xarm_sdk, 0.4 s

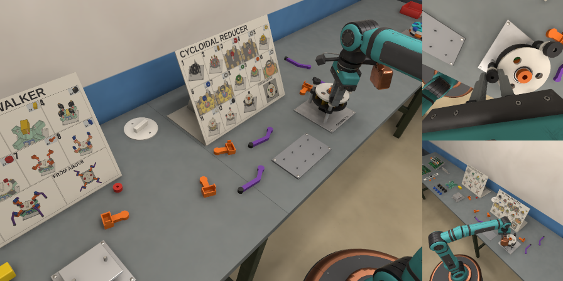R 570 -25 105, 0 -1 -100, 91 -41 1, 24. Base. Camera -38 772 741, 63 -36 -69, -43 -90 7
arm.set_servo_cartesian([570.0, -24.8, 105.4, 179.7, 0.2, 65.8])
arm.set_gripper_position(189)
base.move(0.0, 0.0, 0.0)

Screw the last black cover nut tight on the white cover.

arm.set_servo_cartesian([569.1, -23.4, 106.5, 180.0, -0.1, 13.7])
arm.set_gripper_position(0)
base.move(0.0, 0.1, 0.0)
